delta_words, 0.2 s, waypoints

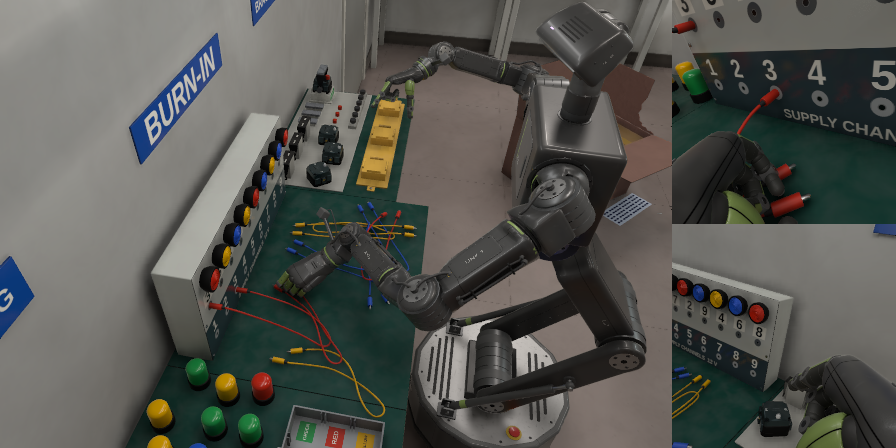R 172 796 1388, -25 83 -50, -95 -31 -2, 72, tips 15 -12 123, 16 105 124, 6 44 75, -10 40 66, -21 39 60. L -112 1030 907, -39 89 23, 75 17 64, 10, tips 18 -29 106, 18 -65 108, 7 -43 74, -10 -41 66, -21 -39 59. Base. Camera 1030, 0 67 74, 100 -1 0

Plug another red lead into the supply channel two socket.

R left 1 tipaway 0 close 1t500500500i500500500m500500500r500500500l500500500 L right 3 down 2 away 3 tipaway 0 open 1t499501500i500499500m500500500r500500499l501500499 B500500500
